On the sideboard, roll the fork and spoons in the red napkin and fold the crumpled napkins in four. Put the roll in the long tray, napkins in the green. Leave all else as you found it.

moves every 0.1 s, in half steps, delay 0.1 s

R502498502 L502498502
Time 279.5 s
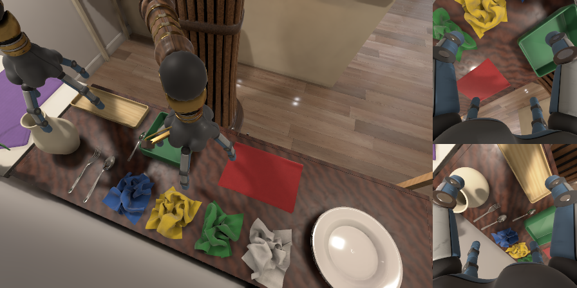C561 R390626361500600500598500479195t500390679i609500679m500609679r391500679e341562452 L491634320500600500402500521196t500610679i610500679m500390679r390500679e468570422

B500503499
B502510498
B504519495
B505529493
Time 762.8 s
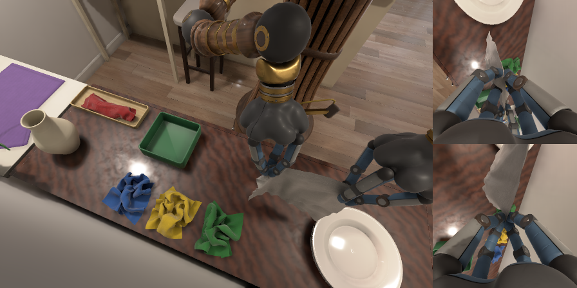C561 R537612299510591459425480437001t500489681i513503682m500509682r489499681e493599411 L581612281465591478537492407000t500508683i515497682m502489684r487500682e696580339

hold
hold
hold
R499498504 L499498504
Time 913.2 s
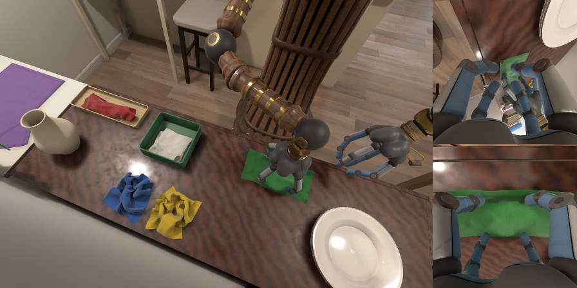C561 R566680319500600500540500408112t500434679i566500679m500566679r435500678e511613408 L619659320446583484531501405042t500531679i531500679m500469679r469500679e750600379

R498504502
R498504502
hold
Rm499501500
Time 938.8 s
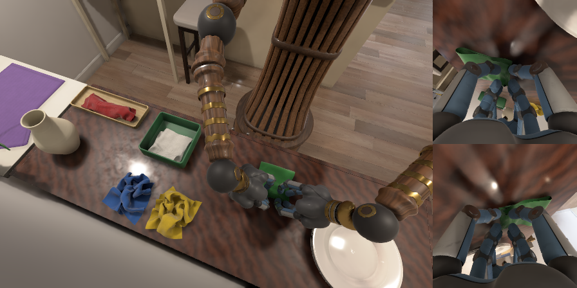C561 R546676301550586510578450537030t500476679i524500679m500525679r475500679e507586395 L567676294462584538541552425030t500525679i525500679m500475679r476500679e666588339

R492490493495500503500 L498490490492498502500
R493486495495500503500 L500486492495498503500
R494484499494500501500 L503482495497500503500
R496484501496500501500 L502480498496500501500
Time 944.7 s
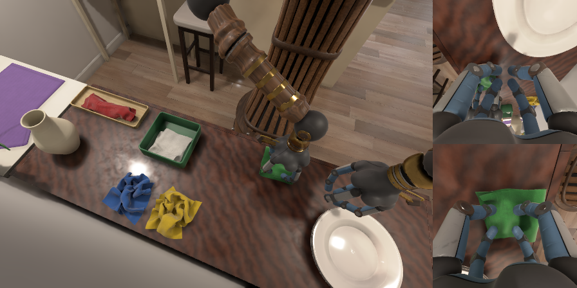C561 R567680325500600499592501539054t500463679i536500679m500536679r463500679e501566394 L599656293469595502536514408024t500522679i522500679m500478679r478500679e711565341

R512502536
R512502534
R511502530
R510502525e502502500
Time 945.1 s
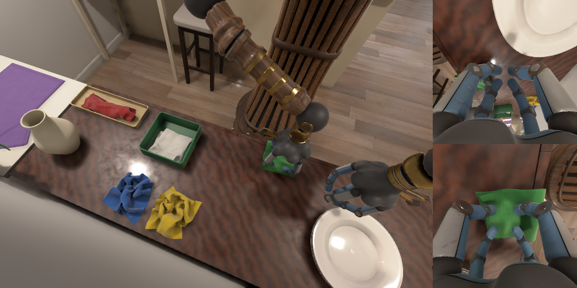C561 R570680333500600499592500539054t500463678i536500679m500537678r464500679e499565395 L599656293469595502536514408024t500522679i522500679m500478679r478500679e711565341

R506502517e505500497
R503502512t500501501
hold
Rr499501500
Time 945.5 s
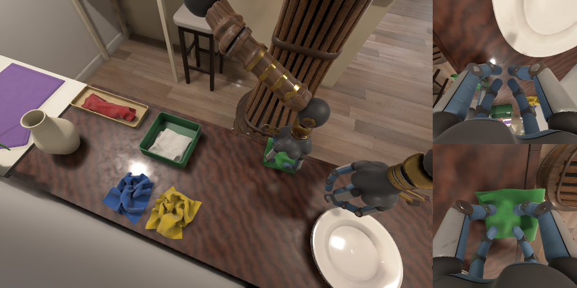C561 R572680336500600499592500539054t500463678i536500679m500537678r464500679e498564396 L599656293469595502536514408024t500522679i522500679m500478679r478500679e710564341

hold
Rt500499500
R501498504
R501494504
R499486504
R499478504
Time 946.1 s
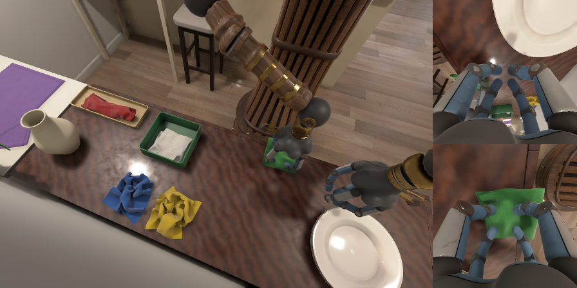C561 R572680337500600500592500539054t500463679i536500679m500537678r463501679e498564396 L599656293469595502536514408024t500522679i522500679m500478679r478500679e710564341

R502474508496500501500t500499499i501500500m500501500r499499500
R505474515491500504500
R508480525483500508500t500497500i503500500m500503500r497499500
R512486536475500510500r498500500e496472501
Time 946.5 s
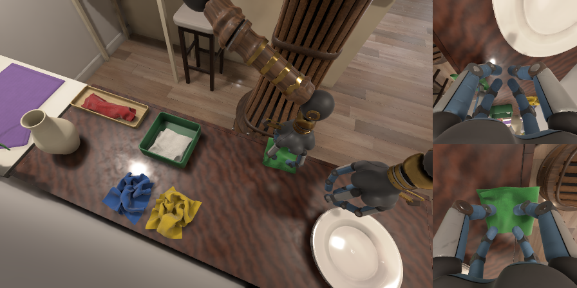C561 R573675338498600496592503539055t500462678i537500679m500537679r462500679e497561396 L599656293469595502536514408024t500522679i522500679m500478679r478500679e711564341

R513488542472500510500t500497500i504500500m500504500r496500500e502472498
R516490544472500512500 L498498502
R516492544472500512500t500496500i504500500m500504500r496500500
R515490542470500513500t500497500
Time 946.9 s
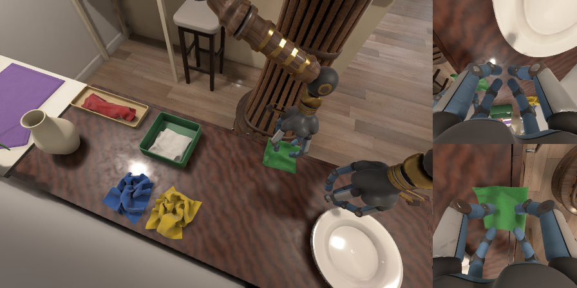C561 R575672345490597476591518537062t500459679i541500679m500541679r459500679e497555396 L599656293469595502536514408024t500522679i522500679m500478679r478500679e710564341

R513496540470500513500t500496500i504500500m500504500r496500500
R512504536470500511500
R511512530472500510500t500496500i505500500m500505500r495500500
R508520527472500512500e544540478
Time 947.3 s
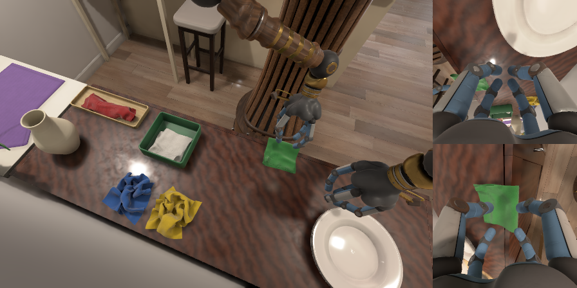C561 R578671353482587455589534531071t500455679i545500679m500545679r455500679e501558393 L599656293469595502536514408024t500522679i522500679m500478679r478500679e710564340

R507524523470500513500t500495500i505500500m500505500r495500500
R507526523470500513500i504500500
R503528516474500512500t500496500i504500500m500503500r497500500
R498528502477500509500t500498500r498500500
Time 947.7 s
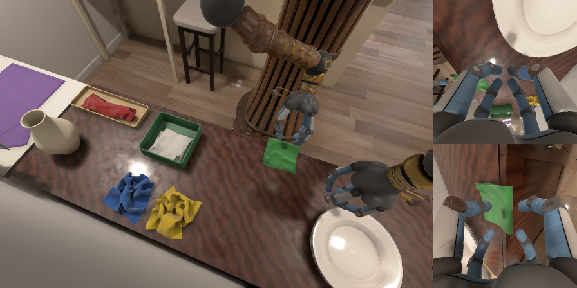C561 R580676357475573437585548522081t500450679i550500679m500550679r450500679e511569389 L599656292469595502536514408024t500522679i522500679m500478679r478500679e710565340

R494524491481500508500
R492518481487500505500
R489512478493500504500
R489506478e503492497
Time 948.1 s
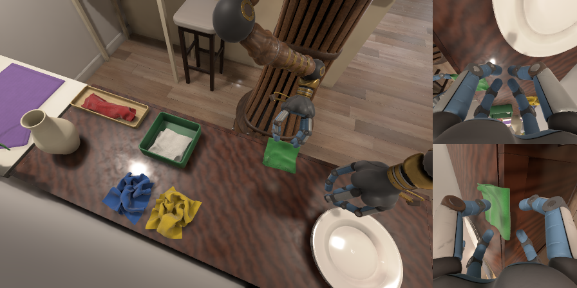C561 R579681355471562427582555514084t500448679i552500679m500552679r448500679e517577388 L599656293469595502536514408024t500522679i522500679m500478679r478500679e710565340

R492502481
R492500483
R491498486
R494498491
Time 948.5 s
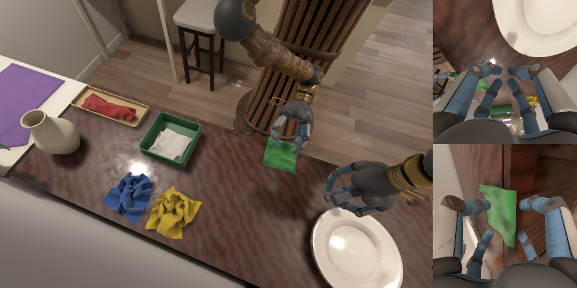C561 R577682350470561426581557514084t500448679i552500679m500552679r448500679e518576387 L599656293469595502536514408024t500522679i522500679m500478679r478500679e710564340

R497498497t500501500i499500500m500499500r502500500
Rt500504499i494500499m500494499r507500498
R499498504t500502500i498500500m500498500r502500500
Rt500500501
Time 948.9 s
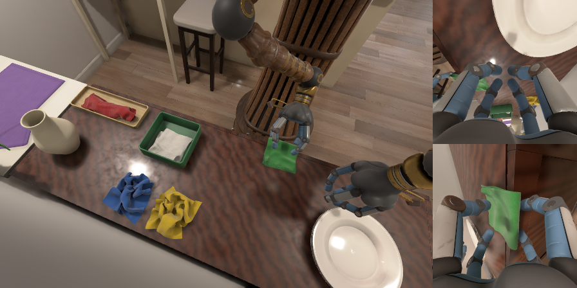C561 R576682348470561426581556514082t500449679i551500679m500551679r450500679e517575387 L599656293469595502536514408024t500522679i522500679m500478679r478500679e710564340

R501500504t500503499i496500499m500496499r504500499
R501500506t500507498i491500497m500491497r510500497
Rt500505500i496500500m500496500r504500500
R499498504i498500501m500498501r502500501
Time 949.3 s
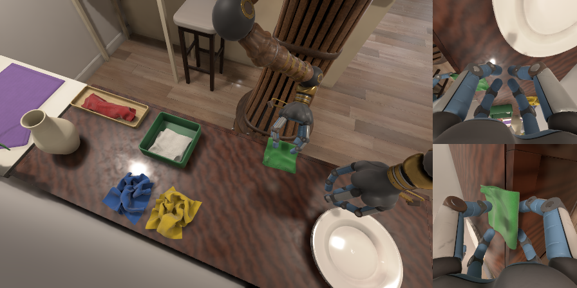C561 R577682349470561426581556514073t500453678i546500677m500545677r455500677e517575387 L599656293469595502536514408024t500522679i522500679m500478679r478500679e710564340

R501498504t500502501i499500502m500500502r501500502
R501498506t500504500i497500501m500497501r503500501
Rt500504500i496500500m500496500r504500500
R499498504t500504500i495500500m500495500r505500500
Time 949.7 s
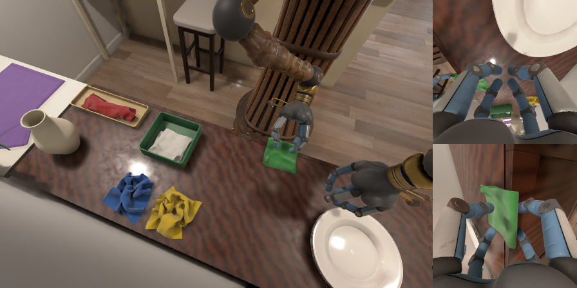C561 R577682349470561426581556514066t500457679i543500679m500543679r458500679e517576387 L599656293469595502536514408024t500522679i522500679m500478679r478500679e710564340

R499498504t500504500i495500500m500495500r505500500
R501498504t500504500i496500500r505500500
R501498506t500504500i495500500m500495500r505500500
Rt500504500i495500500m499495500r505500500
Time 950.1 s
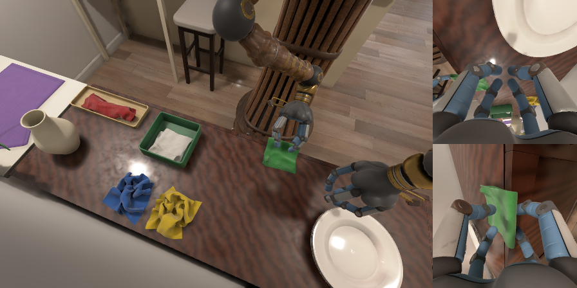C561 R577682350470561426581556514056t500462678i538500679m500538679r464500679e517576387 L599656293469595502536514408024t500522679i522500679m500478679r478500679e710564340

R499500504t500504500i495500500m500495500r505500500
R501500506t500504500i495500500m500495500r505500500
R502498508t500504500i495500500m500495500r505500500
R502498508t500504500i495500500m500495500r505500500
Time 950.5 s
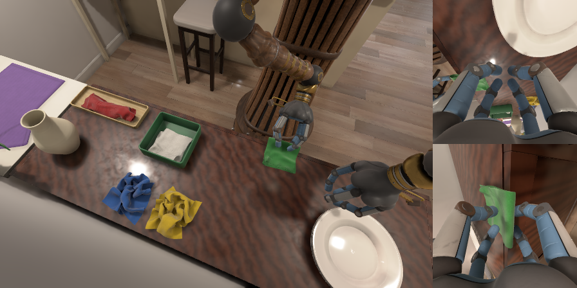C561 R577682350470561426581556514046t500467678i533500679m500533679r469500679e517576387 L599656293469595502536514408024t500522679i522500679m500478679r478500679e710564340

R500498508t500504500i495500500m500495500r505500500
R500498508t500504500i495500500m500495500r505500500
R501498506t500504500i495500500m500495500
R501498504t500504501
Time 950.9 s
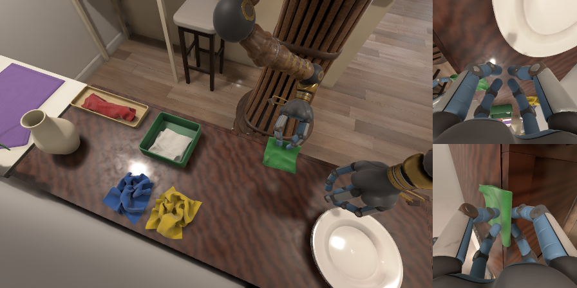C561 R578682352470561426581556514036t500472678i527500679m500527679r474500679e518576388 L599656293469595502536514408024t500522679i522500679m500478679r478500679e710564340

Rt500501500i497500499m500497499r503500499
Rt500504498i492500497m500492497r509500497
Rt500508496i488500494m500488494r513500494
Ri489500495m500489495r511500495
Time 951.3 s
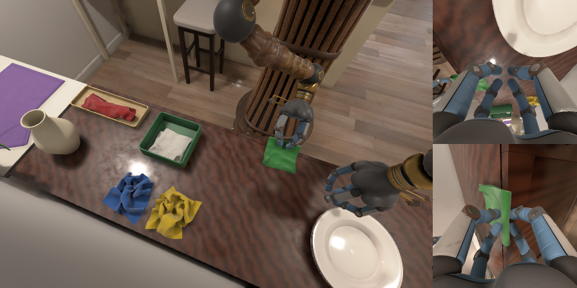C561 R578682352470561426581556514025t500476678i521500678m500521678r480500678e518577387 L599656293469595502536514408024t500522679i522500679m500478679r478500679e710564340

Rt500504498i494500497m500494497
R498500500t500500501i499500500m499499500r502501500
Rt500498501i502500501m499501501r499501501
Rt500497501i503500502m499502501r498501501
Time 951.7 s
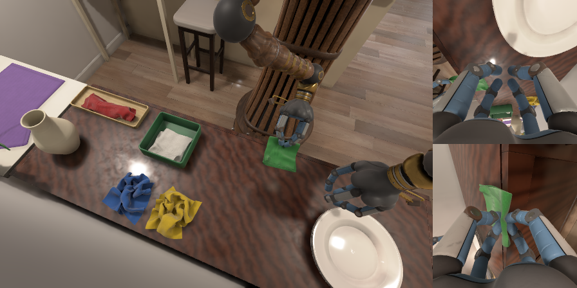C561 R578682352470561426581556514012t500482676i513500674m501514675r487499675e518577388 L599656293469595502536514408024t500522679i522500679m500478679r478500679e710564340

Rt500498501i503500502m499503502r498501501
Rt500498501i503500502r498501501
Rt500497502i507500503m500507503r492501503
R498498502
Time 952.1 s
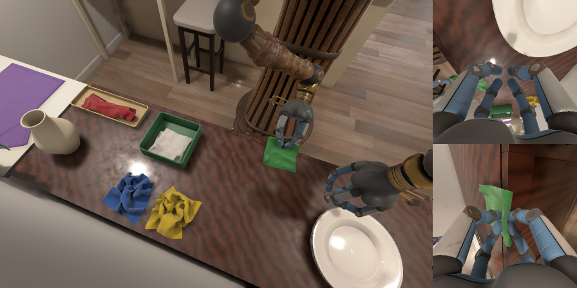C561 R578682352470561426581556514018t500479677i517500677m500517677r485500677e518577388 L599656293469595502536514408024t500522679i522500679m500478679r478500679e710564340

Rr494500502
hold
Rt500504500i496500500m500496500r504500500
Rt500505500i495500500r505500500
Rt500505500i495500500m500495500r505500500
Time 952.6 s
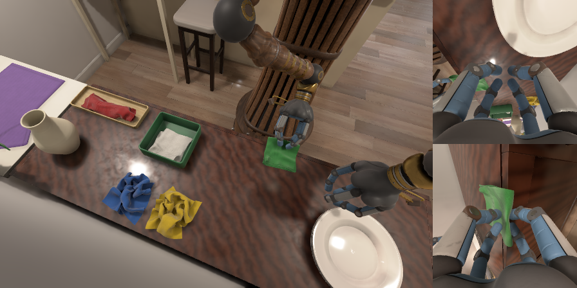C561 R578682352470561426581556514024t500478679i521500679m500522679r478500679e518577388 L599656293469595502536514408024t500522679i522500679m500478679r478500679e710564340

Rt500505500i495500500m500495500r505500500
Rt500505500i495500500m500495500r506500500
Rt500505500i494500500m500495500r506500500
Rt500505500i494500500m500494500r506500500
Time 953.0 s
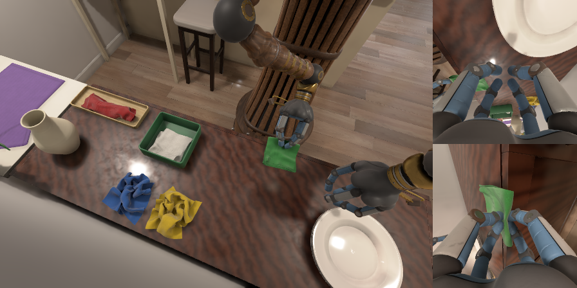C561 R578682352470561426581556514011t500485679i516500679m500516679r485500679e518577388 L599656293469595502536514408024t500522679i522500679m500478679r478500679e710564340

Rt500505500i493499499m500494499r507500499
Rt500506499i492499498m499492498r509500499
Rt500508498i492499499m499491499r510501499
Rt500505497i492499496m499493497r508501497
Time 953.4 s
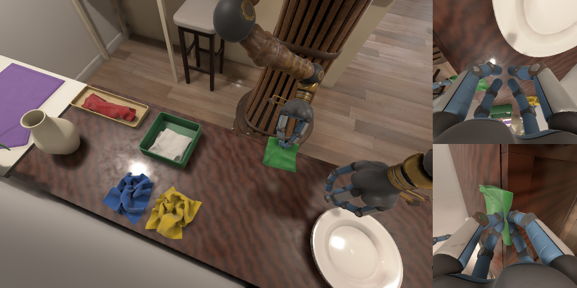C561 R578682352470561426581556514007t500487681i514501682m501514681r488499682e518577388 L599656293469595502536514408024t500522679i522500679m500478679r478500679e710564340

Rt500510495i486498492m498487493r513501492
Rt500513493i481498489m498482489r519501490
Rt500513493i480497489m498481489r520501490
hold
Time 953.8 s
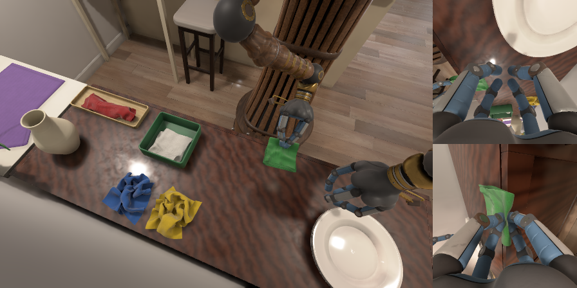C561 R578682352471561426581556514004t500489680i513503682m502513682r489499682e518577388 L599656293469595502536514408024t500522679i522500679m500478679r478500679e710564340

hold
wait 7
R496494501
R497486503500502500500
R498478502502502498500
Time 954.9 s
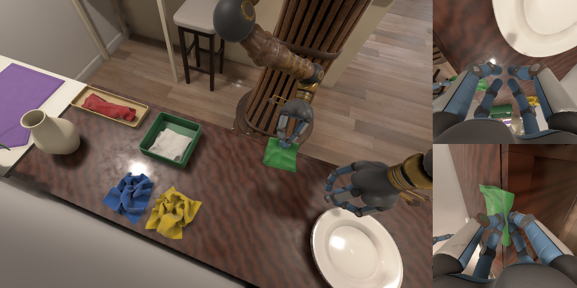C561 R578682352471561426581556514004t500489680i513503682m503513682r490499683e517576388 L599656293469595502536514408024t500522679i522500679m500478679r478500679e710564340

R500472502505500497500t500511494i482497490m497483491r517501491e487470499
R498464498509500496500t500509496i485497493m497487493r513501493
R492458493513500495500t500508496i487497494m497488494r512501494
R490456492517500494500
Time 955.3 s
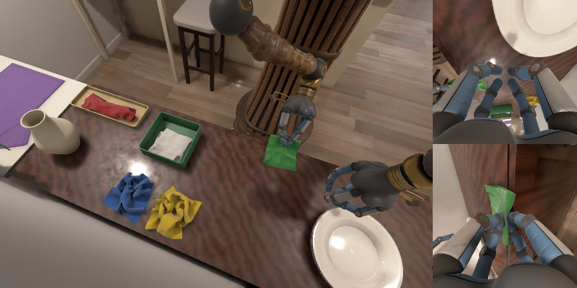C561 R578676352471565429583554516004t500489681i513503682m503513682r490499683e514570388 L599656293469595502536514408024t500522679i522500679m500478679r478500679e710565340

R490456490519500492500
R489458488517500492500e464442514
R485458489517500492500
R481456488517500492500
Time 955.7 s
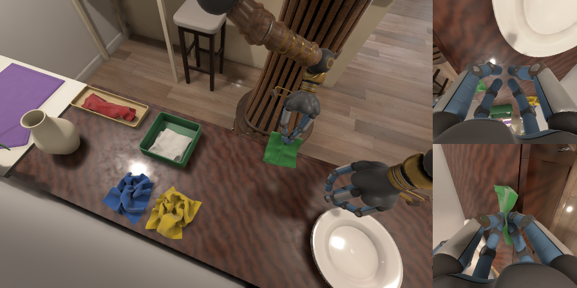C561 R576667349475575438585547522005t500489681i513503682m502513682r489499683e506558390 L599656293469595502536514408024t500522679i522500679m500478679r478500679e710564340

R476458485515500495500i486497493r513501494
R470460484515500495500
R465460483513500493500i487497493
R464462484513500493500e466448530
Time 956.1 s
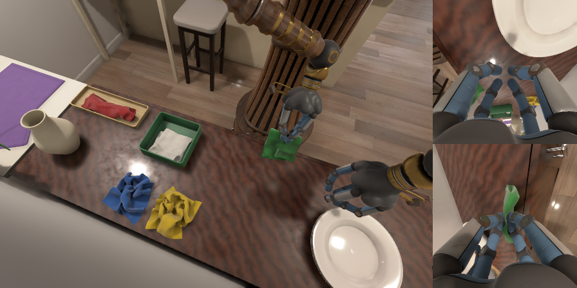C561 R571658346479583448587540528005t500489681i513503682m502513682r489499683e497546396 L599656293469595502536514408024t500522679i522500679m500478679r478500679e710564341

R464466484513500495500e473452526
R464464484513498495500i486497493m498487493
R462466484513500495500m498488494
R459468482511500495500
